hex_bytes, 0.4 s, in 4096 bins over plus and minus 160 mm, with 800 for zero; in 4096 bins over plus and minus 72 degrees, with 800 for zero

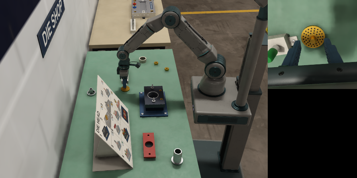R -87 1106 1477, 0 100 1, -7 0 -100, 46. Base. Camera 1155, -2 62 79, 100 3 0

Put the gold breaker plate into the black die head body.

7FA80F939800800800960800800800
